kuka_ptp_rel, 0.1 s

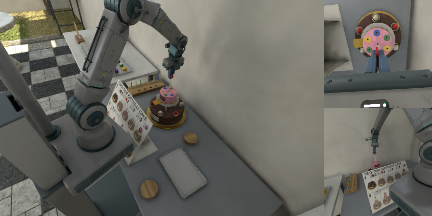R joints 0 28 0 101 11 50 -83, 576 28 328, 4 14 -99, 97 -25 0, 4. Torso joints 608. Base. Camera -86 -489 882, 54 46 -70, 69 -72 6

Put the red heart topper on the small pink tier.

PTP_REL {A1 -0.12, A2 0.07, A3 0.05, A4 0.24, A5 0.01, A6 -0.33, A7 0.11}
GRIP(4.3)
